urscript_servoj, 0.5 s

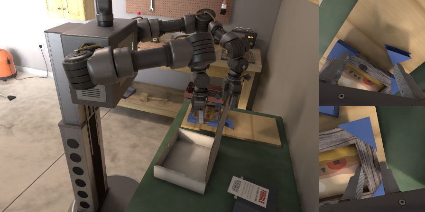R joints 101 -17 -118 87 -63 3 21, 478 77 914, 17 -3 -98, -13 -99 0, 30. L joints 103 16 -117 77 -69 19 -10, 598 177 963, -4 -2 -100, 32 -95 0, 82. Torso joints 763. Base. Camera 410 -889 1525, -13 85 -50, 98 17 4
servoj([1.7672, -0.2955, -2.0601, 1.5124, -1.1026, 0.0581, 0.3704]) # right
rq_move(186) # right
servoj([1.7893, 0.2718, -2.0486, 1.3459, -1.2109, 0.3389, -0.1688]) # left
rq_move(64) # left
set_torso([0.763])
set_base([0.000, 0.000, 0.0000])

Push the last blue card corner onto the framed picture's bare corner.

servoj([1.7677, -0.2931, -2.0579, 1.5180, -1.1010, 0.0526, 0.3736]) # right
rq_move(255) # right
servoj([1.7004, 0.0832, -2.0882, 1.1459, -1.1522, 0.3256, -0.2611]) # left
set_base([0.000, 0.000, -0.0001])
